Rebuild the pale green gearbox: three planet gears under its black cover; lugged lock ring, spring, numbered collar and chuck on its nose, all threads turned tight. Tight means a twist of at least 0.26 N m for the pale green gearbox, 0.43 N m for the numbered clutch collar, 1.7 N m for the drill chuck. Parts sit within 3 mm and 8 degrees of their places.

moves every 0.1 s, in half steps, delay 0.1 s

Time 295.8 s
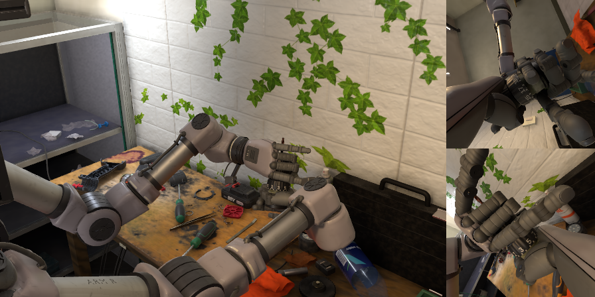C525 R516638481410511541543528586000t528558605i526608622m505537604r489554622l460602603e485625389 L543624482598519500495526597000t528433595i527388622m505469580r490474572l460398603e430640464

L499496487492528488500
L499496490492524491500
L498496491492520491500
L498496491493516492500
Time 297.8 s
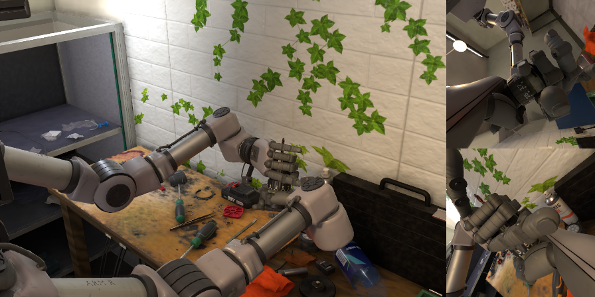C525 R516638481410512543544528585000t528558606i526608622m505533597r489554622l460602603e484626389 L543622477594507466530531590000t527433595i527388622m505470579r490474571l460398603e437625475

L495496491495520494500
L496496493496516495500
hold
hold
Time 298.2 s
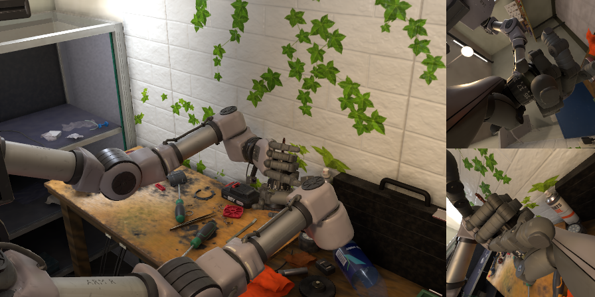C525 R516638481410512542543528586000t528558606i526608622m505532597r489554622l460602603e484626389 L543622476591505460537531588000t527433595i527388622m505470579r490474571l460398603e441619477

hold
L496498498499500498500
L498500501500492500500
L497500503498488501500
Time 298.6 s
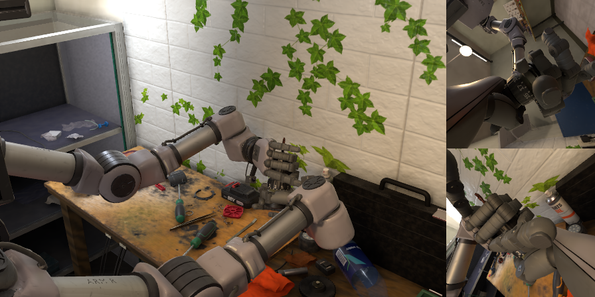C525 R516638481410512541543528586000t528558606i526608622m505532597r489554622l460602603e484625389 L543622476592506462534530589000t527433595i527388622m505470579r490474571l460398603e440621476

L500500503500488503500
L500500503500490503500
L500498503498490501500
hold
